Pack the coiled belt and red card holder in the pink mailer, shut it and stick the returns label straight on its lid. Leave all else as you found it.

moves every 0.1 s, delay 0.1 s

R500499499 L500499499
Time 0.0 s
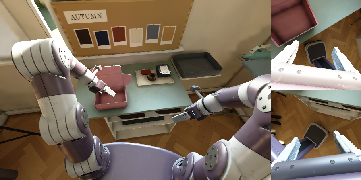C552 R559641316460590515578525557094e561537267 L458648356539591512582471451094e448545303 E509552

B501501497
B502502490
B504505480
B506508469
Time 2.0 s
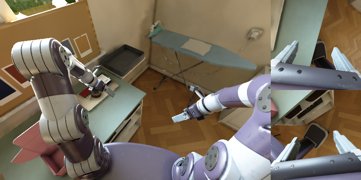C552 R559641316460590515578525557094e561537268 L458648356539591512582471451094e447545301 E509552

B508509461
B507507470
B504505480
B502503490
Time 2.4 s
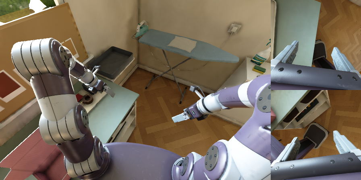C553 R559641316460590515578525557094e561537267 L458648356539591512582471451094e448545303 E509552

hold
hold
hold
hold
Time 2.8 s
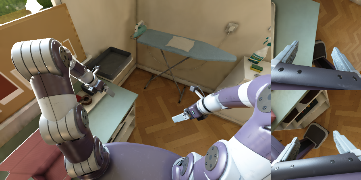C552 R559641316460590515578525557094e561537267 L458648356539591512582471451094e448545303 E509552

hold
hold
hold
E504500
E521502
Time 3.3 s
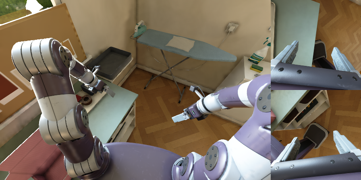C552 R559641316460590515578525557094e561537267 L458648356539591512582471451094e448545303 E509552

E549504
E583507
E612509
E633510
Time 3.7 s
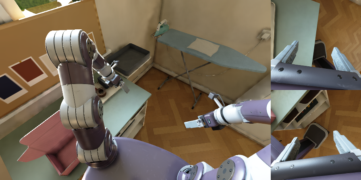C554 R577641301464590524589525537094e568537253 L488647363541591503569471433094e466545314 E522553

E641511
E636511
E618510
E589507
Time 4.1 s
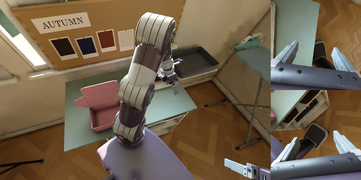C556 R604640247484590540595525481094e570536212 L565646348536591480520471406094e520544319 E556555

E553504
hold
hold
hold
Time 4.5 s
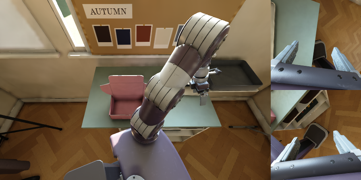C557 R605640222494590542587525459094e563535196 L591646329530591472497471404094e541543313 E570557

hold
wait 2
L498503505501499499500
L497507512503497498500
L495513522504494497500
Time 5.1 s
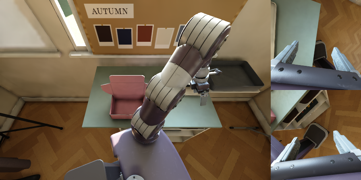C557 R605640221494590542587525458094e563535196 L592647331531591473497473404094e541544313 E570557

L493518531506491496500
L491523540508489495500
L490526545509488494500
L489528547509487494500
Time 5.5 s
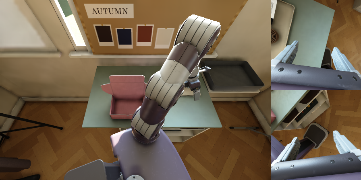C557 R605640221494590542587525458094e563535196 L589656345540591486509481402094e541547320 E570557

L489528548510487493500
L489528548510487493500
L488527548509487493500
L489527548509487492500
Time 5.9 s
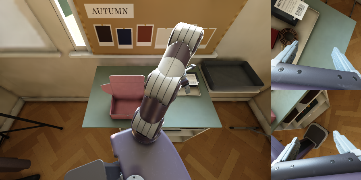C557 R605640221494590542587525458094e563535196 L585669366549587506526492404094e539557331 E570557

L490526546509488492500
L493528540508489493500
L496528533507491494500
L500527523505494496500
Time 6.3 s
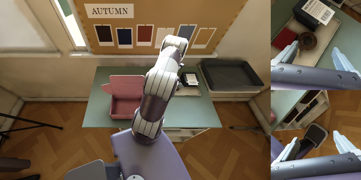C557 R605640221494590542587525458094e563535196 L581681385556580523541498409094e536573340 E570557

L503523514503497497500
L504517507
L503510503501499499500
L502504500
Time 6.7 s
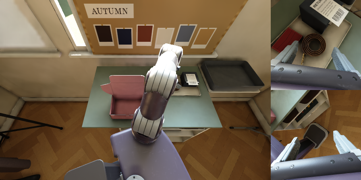C557 R605640221494590542587525458094e563535196 L583691391558577528544500410094e537585345 E570557

hold
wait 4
L499498499
hold
hold
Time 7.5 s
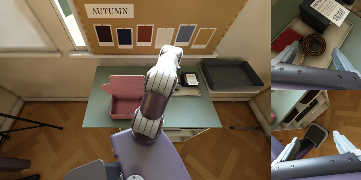C557 R605640221494590542587525458094e563535196 L583691391558576528544500410094e537586345 E570557

hold
L498500498500498500500
L497503497500496500500
L499508498500495500500
L501512499500494501500
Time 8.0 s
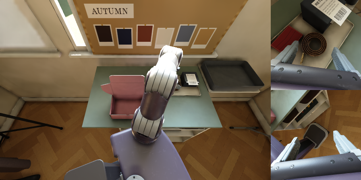C557 R605640221494590542587525458094e563535196 L582693391557577531548500412094e537587344 E570557

L503514501501495501500
L505514503501497500500
L507513504
L509511505
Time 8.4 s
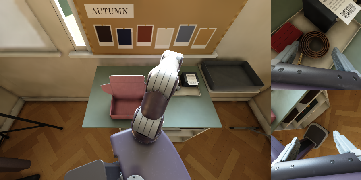C557 R605640221494590542587525458094e563535196 L584698391554577534553500415094e539592344 E570557

L508508505
L506504503
L504502502
L502501501
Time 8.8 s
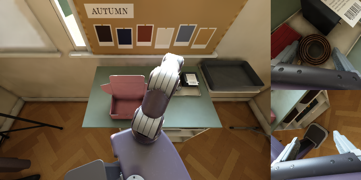C557 R605640221494590542587525458094e563535196 L588703394554577534553500415094e542597345 E570557

hold
L500499499
L500499499500500500476
hold
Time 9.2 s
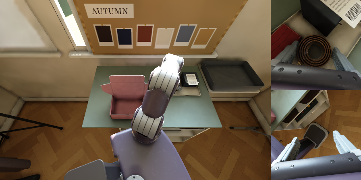C557 R605640221494590542587525458094e563535196 L588703394554577534553500415093e542598345 E570557

hold
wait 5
L499494499
L499489499
L499481499
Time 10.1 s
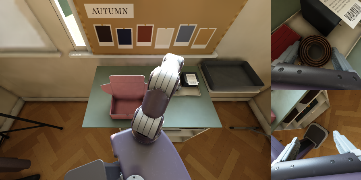C557 R605640221494590542587525458094e563535196 L588702394554577534553500415086e542598345 E570557

L499474499
L500467499
L500463500
L500459500
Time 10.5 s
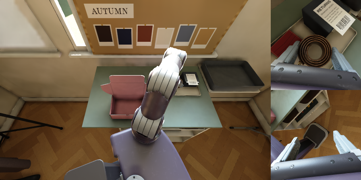C557 R605640221494590542587525458094e563535196 L588691394554577534553500415086e541589343 E570557

L500456499500501500500
L500452499500502500500
L501448499500503500500
L500446499500504500500
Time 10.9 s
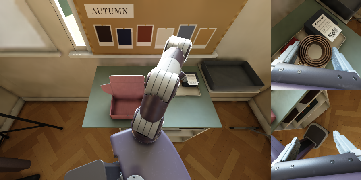C557 R605640221494590542587525458094e563535196 L588671394554577533552500414086e539573339 E570557

L500445499500504500500
L500444499499504500500
L500444499499504500500
L500445499500504500500
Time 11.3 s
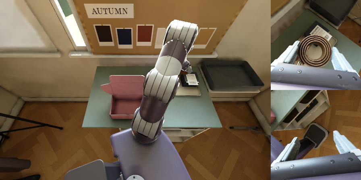C557 R605640221494590542587525458094e563535196 L588648394556577530547500412086e536556333 E570557

L499445499500504500500
L497449495500504500500
L494455489500504500500
L488466479500504500500
